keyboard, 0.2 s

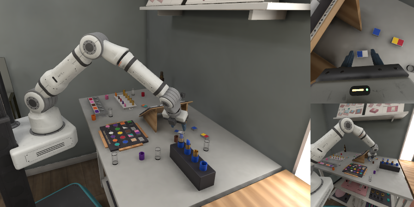R 119 525 916, 25 87 43, 86 0 -50, 52. Base. Camera 567, 0 40 92, 100 -1 0

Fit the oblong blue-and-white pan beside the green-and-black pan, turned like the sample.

> f5 w1
